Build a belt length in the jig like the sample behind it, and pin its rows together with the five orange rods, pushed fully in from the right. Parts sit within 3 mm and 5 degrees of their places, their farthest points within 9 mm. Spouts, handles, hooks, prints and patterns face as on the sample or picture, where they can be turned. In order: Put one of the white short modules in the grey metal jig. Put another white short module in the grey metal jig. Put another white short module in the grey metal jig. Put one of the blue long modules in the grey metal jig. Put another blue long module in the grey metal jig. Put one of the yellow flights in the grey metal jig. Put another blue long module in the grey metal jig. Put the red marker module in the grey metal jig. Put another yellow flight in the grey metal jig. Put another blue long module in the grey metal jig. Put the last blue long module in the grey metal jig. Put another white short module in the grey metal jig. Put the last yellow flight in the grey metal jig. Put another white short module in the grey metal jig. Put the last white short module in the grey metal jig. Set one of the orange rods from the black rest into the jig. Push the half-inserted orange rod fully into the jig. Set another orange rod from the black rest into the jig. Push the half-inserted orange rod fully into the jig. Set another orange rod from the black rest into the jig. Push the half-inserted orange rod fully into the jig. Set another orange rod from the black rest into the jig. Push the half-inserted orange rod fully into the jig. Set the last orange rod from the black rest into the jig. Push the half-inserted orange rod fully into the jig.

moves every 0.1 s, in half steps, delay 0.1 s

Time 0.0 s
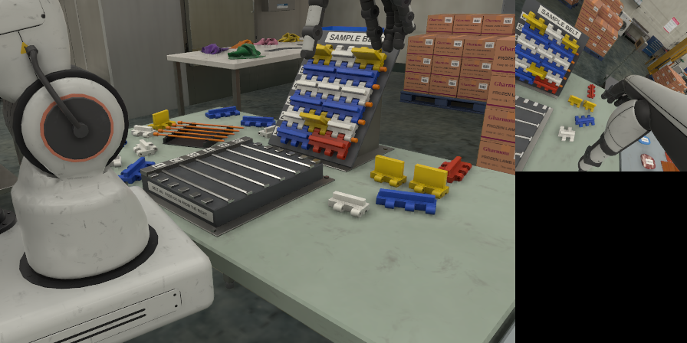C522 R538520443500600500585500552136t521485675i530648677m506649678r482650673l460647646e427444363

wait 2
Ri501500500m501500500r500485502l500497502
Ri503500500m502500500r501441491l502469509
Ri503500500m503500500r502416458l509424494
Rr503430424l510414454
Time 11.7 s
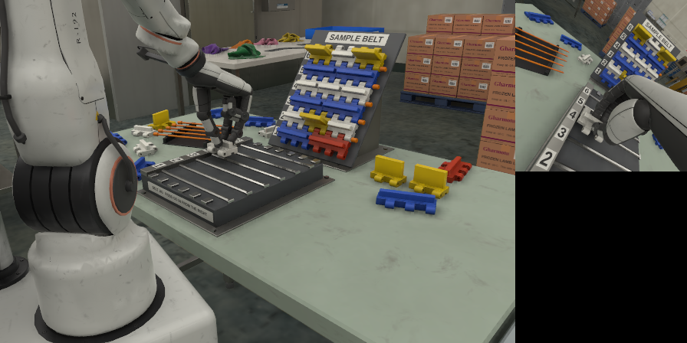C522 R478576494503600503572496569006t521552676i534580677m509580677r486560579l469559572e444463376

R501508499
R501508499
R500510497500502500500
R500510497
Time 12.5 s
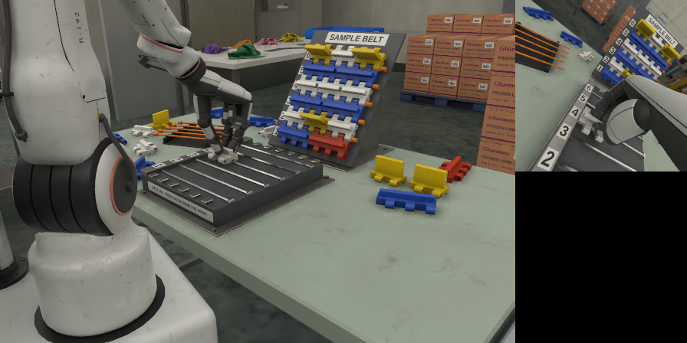C522 R478580494503600503572496569006t521552676i534580677m509580677r486560579l469559572e444463378

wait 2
R501498499t501511496i499495498m500494497
Rt500503499i500498499m500498499
R501496499t500499500i500501500m500501500
R500492497t500499500i500502500m500502500
R500484497t500499500i500502500m500502500
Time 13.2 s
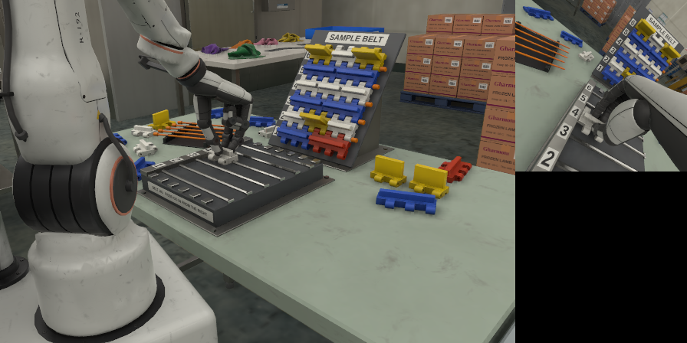C522 R478580494503600503572496569009t521551676i534581678m509581678r486560579l469559572e444463378

R497478500t500498500i500502500m500502500
R482472513t500494500i500506500m500507500r500499502l500499502
R464470530t500492500i500509500m500509500r500499505l501497504
R444480546500504500500r500498505l501496506
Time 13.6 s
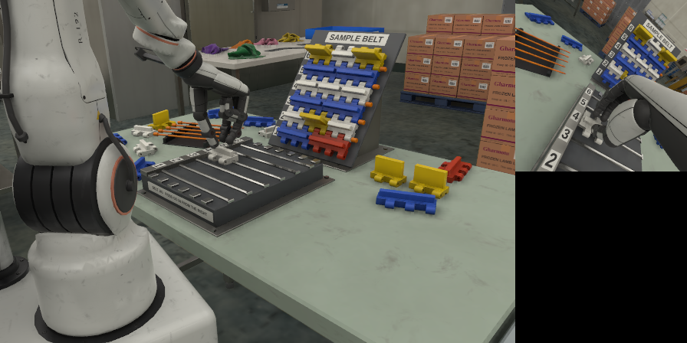C522 R475575497503600503573496569018t521547676i534585677m509586677r486560581l469559573e444463377

R432494557499508501500r500498509l501498507
R423504563499510501500i500501501
R421508566499512501500r500500505l501500503
R422510564499512501500r500500503l501500502
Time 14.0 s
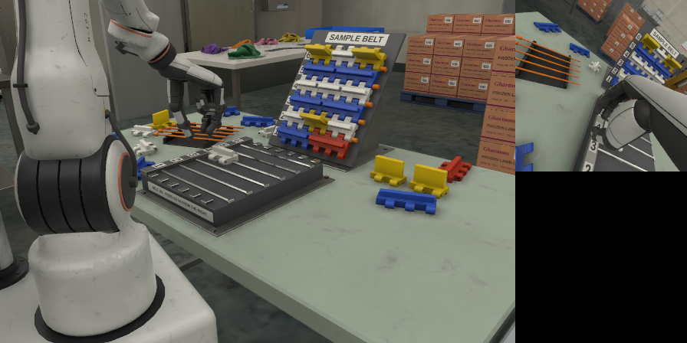C522 R460574509503600502577497564028t521542676i534591678m509591677r486557590l469556581e443464388

R423510563500510503500t500499501r500500503l500500503
R423510563501510501500
R422512564501510501500r500500502l500500502
R423514563500510503500
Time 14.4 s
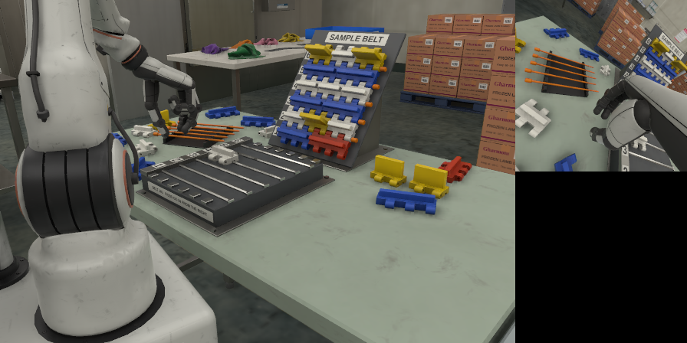C522 R442577524503600501582497557029t521541677i534591678m509592677r486557593l469556584e437470406

R426514563500512503500
R429518560500510503500
R434522554500508503500
R451526539
